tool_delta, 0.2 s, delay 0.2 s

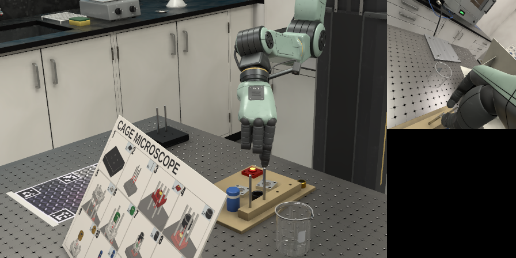R 139 523 1190, 0 100 -4, -8 -4 -100, 5, tips 19 39 149, 21 73 150, 8 52 90, -13 48 80. Camera 660, -1 36 93, 100 3 0

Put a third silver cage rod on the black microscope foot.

R499501505499500500501t500500500i500500500m500500500r500500500
